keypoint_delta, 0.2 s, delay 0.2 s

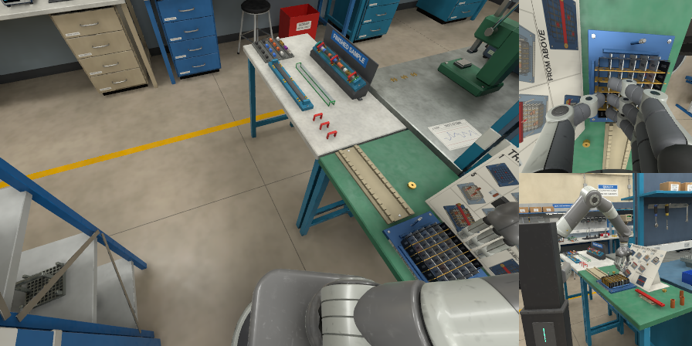R 646 698 252, -6 100 -2, -93 -7 -36, 1, tips 0 -12 175, 30 12 178, 0 12 178, -30 12 177. Base. Camera 816, 0 81 58, 100 0 0

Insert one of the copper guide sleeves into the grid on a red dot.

R462489485520498508511501505t500498501i500500500m500501500r500501501 B500500500
